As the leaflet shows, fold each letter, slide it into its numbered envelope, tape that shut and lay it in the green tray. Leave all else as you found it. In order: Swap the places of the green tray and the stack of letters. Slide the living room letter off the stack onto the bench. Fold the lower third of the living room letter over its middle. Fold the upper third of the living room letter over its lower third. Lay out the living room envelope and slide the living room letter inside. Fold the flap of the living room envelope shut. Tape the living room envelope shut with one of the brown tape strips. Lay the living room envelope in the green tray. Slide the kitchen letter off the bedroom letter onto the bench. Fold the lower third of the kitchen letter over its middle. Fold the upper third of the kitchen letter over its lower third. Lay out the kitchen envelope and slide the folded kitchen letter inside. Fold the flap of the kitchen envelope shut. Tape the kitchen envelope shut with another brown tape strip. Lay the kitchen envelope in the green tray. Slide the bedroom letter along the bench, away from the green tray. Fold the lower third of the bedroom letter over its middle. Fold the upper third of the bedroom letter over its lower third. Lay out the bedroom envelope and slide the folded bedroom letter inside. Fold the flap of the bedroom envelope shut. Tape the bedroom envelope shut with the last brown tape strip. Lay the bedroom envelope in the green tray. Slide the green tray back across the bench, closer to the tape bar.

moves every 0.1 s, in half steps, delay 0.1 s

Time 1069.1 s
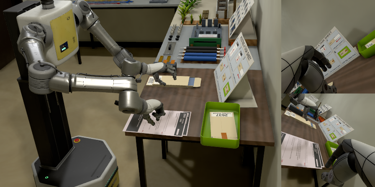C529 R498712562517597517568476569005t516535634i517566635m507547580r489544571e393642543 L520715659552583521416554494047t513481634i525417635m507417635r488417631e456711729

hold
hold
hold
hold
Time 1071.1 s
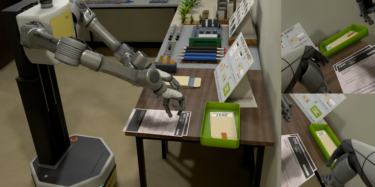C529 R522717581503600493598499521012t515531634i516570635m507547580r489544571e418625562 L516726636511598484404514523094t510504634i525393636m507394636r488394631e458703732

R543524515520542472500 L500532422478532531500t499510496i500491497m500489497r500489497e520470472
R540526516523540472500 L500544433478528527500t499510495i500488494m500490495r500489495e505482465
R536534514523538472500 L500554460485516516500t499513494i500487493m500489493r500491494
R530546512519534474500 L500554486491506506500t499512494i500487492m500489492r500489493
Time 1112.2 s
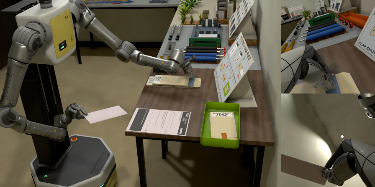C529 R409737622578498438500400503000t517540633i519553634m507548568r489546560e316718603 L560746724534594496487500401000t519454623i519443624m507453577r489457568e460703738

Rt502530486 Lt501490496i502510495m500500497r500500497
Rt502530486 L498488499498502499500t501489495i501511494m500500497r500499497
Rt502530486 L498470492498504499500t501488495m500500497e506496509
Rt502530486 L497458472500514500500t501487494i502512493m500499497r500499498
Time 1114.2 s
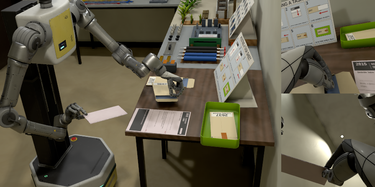C529 R409737622578498438500400503000t517540633i519553634m507548568r489546560e316718603 L527737651505594467401501486000t519454623i519443625m507451568r489453560e454708739

Rt502530486 L421500457499552502500t502484492
Rt502530486 L420500466497552501500t502484492
Rt502530486 L421500476497552501500t502484492
Rt502530486 L424500485499550502500t501484492
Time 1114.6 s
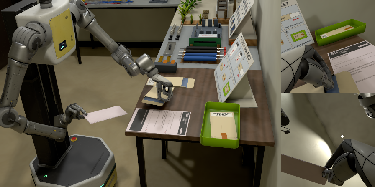C529 R409738622578498438500400503000t517540633i519553634m507548568r489546560e316718603 L510737642493594467403501523000t519454623i519443625m507451568r489453560e453710743

Rt502530486 L430500491499546502500t501484492
Rt501530486 L435504499499546502500t501484492
Rt501530486 L433510505499548502500t501484492
Rt501530486 L437518510501546503500t501484492
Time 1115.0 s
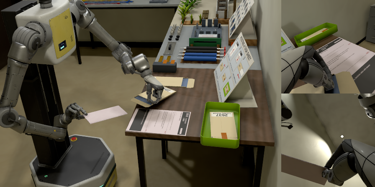C529 R409737622578498438500400503000t517540633i519553634m507548568r489546560e316719603 L495738641483594471416501554000t519454623i519443625m507451568r489453560e453710750

Rt501530486 L439528514501544503500t501484492
Rt501530486 L455536512499534502500t501484492
Rt501530486 L477538509499518502500t501484493
Rt501530486 L494530506t501484493
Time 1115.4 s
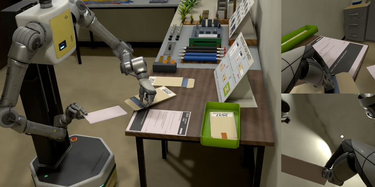C529 R409737622578498438500400503000t517540633i519553634m507548568r489546560e316719603 L484744643476594477433501575000t519454623i519443625m507451568r489453560e455708757

Rt501530486 L498514503t501484493
Rt501530486 Lt502484492
Rt501530486 Lt502484492
Rt501530486 Lt502484492
Rt501530486 Lt502484492
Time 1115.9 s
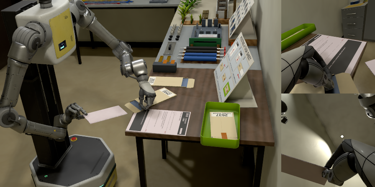C529 R409737622578498438500400503000t517540633i519553634m507548568r489546560e316718603 L484747643475594477434500575000t519454623i519443624m507451568r489453560e454709758

Rt501530486 Lt502484493
Rt501530486 Lt501492497i502508496m500501501r500501501
Rt501530486 Lt500501500i500501500m500502504r500502505
Rt501530486 Lt500504500i500497500m500503506r500501506
Rt501530486 Lt499507500i499494500m499501509r500501506
Rt501530486 Lt499509499i499491499r500501505
Rt501530486 Lt498510499i498490499m500499505r500502504
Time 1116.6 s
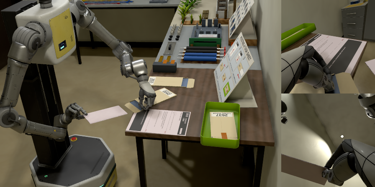C529 R409738622578498438500400503000t517540633i519553634m507548568r489546560e316719603 L484747643475594478434500575000t518458623i519440624m507454574r489455566e454709758

Rt501530486 Lt499510500i499491500r500501503
Rt501530486 Lm500500502
Rt501530486 Lr500500501
Rt501530486
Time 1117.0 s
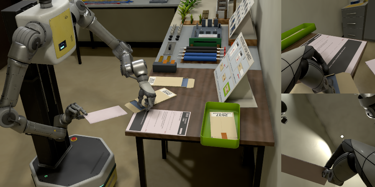C529 R409737622578498438500400503000t517540633i519553634m507548568r489546560e316719603 L484747643475594477434500575011t517468622i518429624m507453579r489457571e454709758

Rt501530486
Rt501530486
Rt501530486
Rt501530486
R509496508499500502500t501530486 L499488502
R527490517497500505500t501530486 L499468502
R539484525496498507500t501530486 L503460514503508495500
R544482528493498507500t501530486 L508470536508518488500
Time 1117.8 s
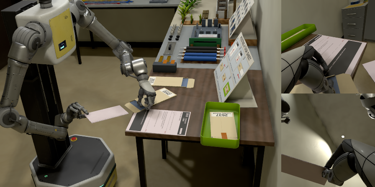C529 R411737624578499438501400504000t517540633i519553634m507548568r489546560e318719603 L484745643475594477434500575013t516470622i518428624m507453580r489457571e455708758

R533486523494498506500t501530486 L511486554511524483500
R516492512498498503500t501530486 L514494563511526479500
Rt501530486 L513498565512528477500
Rt501530486 L511500564514528478500
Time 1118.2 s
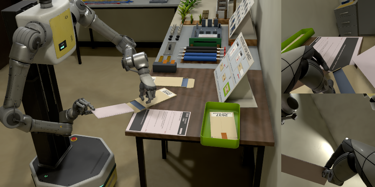C529 R419734628579500439505400507000t517540633i519553634m507548568r489546560e321721604 L487741653483598487446502584013t516470622i518428624m507453580r489457571e460702766

Rt501530486 L512500562513528480500
Rt501530486 L513502558512526481500
Rt501530486 L510500544509520486500
Rt501530486 L502500523
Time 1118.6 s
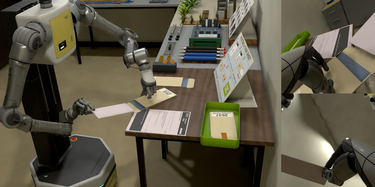C529 R418734628579500439506400507000t517540633i519553634m507548568r489546560e321721604 L490741666498600498464501593013t516470622i518428624m507453580r489457571e463694777

Rt501530486 L498500506503502499500
Rt501530486
Rt501530486
R504504505t501530486 L500504500
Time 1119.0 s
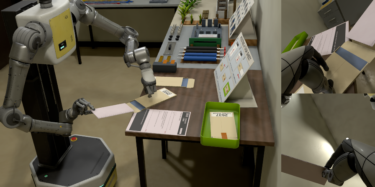C529 R418734628579500439506400507000t517540633i519553634m507548568r489546560e321721604 L491742669500600500468500595013t516470622i518428624m507453580r489457571e464693779

R516512512t501530486 L500518500
R521520516t501530486 L500528500
R517526513t501530486 L500532500
R511528509t501530486 L498524499
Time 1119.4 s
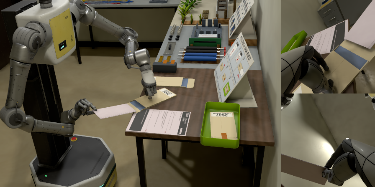C529 R421736630579500439505400507000t517540633i519553634m507548568r489546560e324723606 L491744669500600500468500595013t516470622i518428624m507453580r489457571e463694778

R506528506t501530486 L496516502
R503522502t501530486 Li499499501
Rt501530486
Rt501530486
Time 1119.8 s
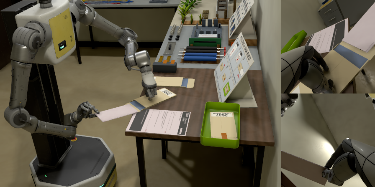C529 R423742631579500439505400507000t517540633i519553634m507548568r489546560e327725609 L491746669500600499468501595013t516471622i518429622m507453580r489457571e463695778

Rt501530486 Lt500496500i500502501m500500499r500500499
Rt501530486 Lt500493499i500505499m500500496r500500497
R501496503500498500500t501530486 Lt501492499i501506499
R502488508500496500500t501530486 Lt500494499m500500496r500500497
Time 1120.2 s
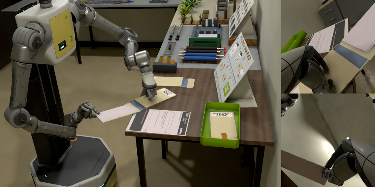C529 R423743631579500439505400507000t517540633i519553634m507548568r489546560e327725609 L491747668500600499468501595011t517469621i518430622m507453579r489457570e463695778

R509486513500496500500t501530486 Lt500498500i500501501m500500497r500500497
R516492515t501530486 Lt499501501i499498502m500500497r500500497
R523500517499498502500t501530486 Lt499503502m500500497r500500497
R523510517t501530486 Li499496503m500499498r500499498
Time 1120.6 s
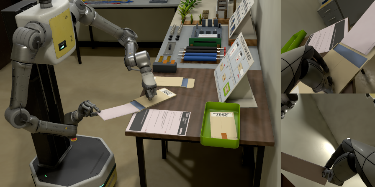C529 R424741633581500441505400507000t517540633i519553634m507548568r489546560e328725609 L491747669500600500468500595004t517464620i519435620m507453574r489457566e463695778

R519514515499500502500t501530486 Lt499504502i499495503m500499501r500499500
R519516515499500502500t501530486 Lm500500503r500499502
R524512515t501530486 Lt499505502r500500503
R527506517t501530486 Lm500500503r500500503
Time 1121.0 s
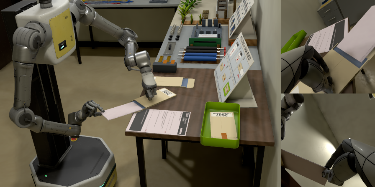C529 R429744636581500441506401508000t517540633i519553634m507548568r489546560e333727612 L491747669500600500468500595004t517464620i519435620m507453573r489456565e463695778

R529506521501500498500t500530486 Li499494503m500500503
R533508523504500493500t500530486 Lr500500502
R538510526508500491500t500530486 Lm500500502
R545508531508500491500t500530486
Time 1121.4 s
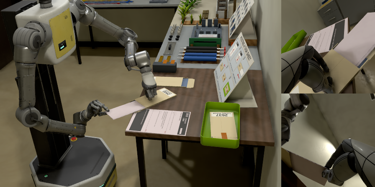C529 R436745641581499441503400507000t517540633i519553634m507548568r489546560e339730617 L491747669500600500468500595004t517465620i519434620m507453577r489456568e463695778

R550506534506500494500t500530486
R553504536502500497500t500530486 Lm500500501r500501501
R551502535502500497500t500530486 Lt499505502
R548502533t500530486
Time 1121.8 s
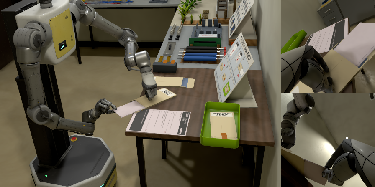C529 R446747648581497441498400503000t517540633i519553634m507548568r489546560e351732626 L491747669500600500468500595005t517465620i519434620m507453578r489456569e463695778

R536502525503498499500t500530486
R519500512t500530486
Rt500530486i506470481
Rt500530486 L497510501
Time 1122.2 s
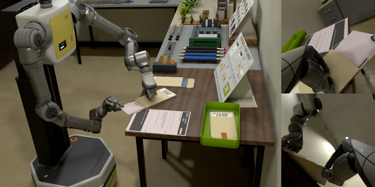C529 R454747653581496441496400502000t517540633i519553634m507548568r489546560e359732631 L491747669500600499468501595005t517465620i519434620m507453578r489457570e463695778

Rt500530486
Rt500530486
Rt500523490i504477487
Rt500508498i502492497
Rt500499500i499500500
Ri499500500
Ri499500499
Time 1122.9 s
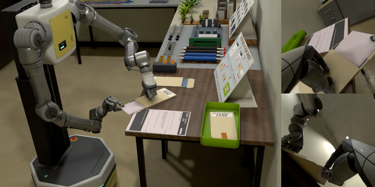C529 R454747653581496441497400502000t517539634i519554635m507548568r489546560e359732631 L491747669500600499468500595005t517465620i519434620m507453578r489457570e463695778

Rt500500499i500500499
Rt500498499i500503499
Rt499494500i499510500m500499503r500499503
Rt498489500i498517500m500499505r500498506
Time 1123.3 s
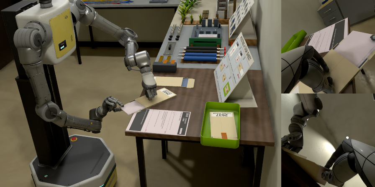C529 R454747653581496441497400502000t516537633i518555634m507548568r489546560e359732631 L491747669500600499468500595005t517465620i519434620m507453578r489457570e463695778

Rt498491501i498515501m500497506r500498508
Rt499496501i499508501m500500507r500498507
Rt500501501m500500505r500499505
Rt500502500m500501504
